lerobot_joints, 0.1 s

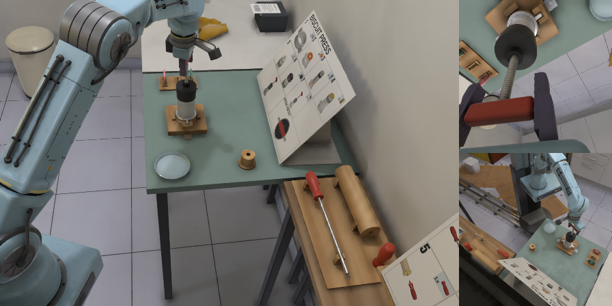R joints 20 42 12 70 -32 81 -124, 657 -141 1017, 0 0 -100, -100 -5 0, 57. Torso joints 504. Base. Camera -205 -443 1690, 67 11 -74, 26 -96 8
{"j1.pos": 19.6, "j2.pos": 42.1, "j3.pos": 12.0, "j4.pos": 70.1, "j5.pos": -32.0, "j6.pos": 81.2, "j7.pos": -123.6, "grip.pos": 79, "t1.pos": 504.4, "forward.pos": 0.0, "left.pos": 0.0, "turn_left.pos": 0.0}

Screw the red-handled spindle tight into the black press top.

{"j1.pos": 15.4, "j2.pos": 41.8, "j3.pos": 6.4, "j4.pos": 70.1, "j5.pos": -27.8, "j6.pos": 80.9, "j7.pos": -99.5, "grip.pos": 65, "t1.pos": 504.4, "forward.pos": -0.2, "left.pos": -0.1, "turn_left.pos": 0.0}
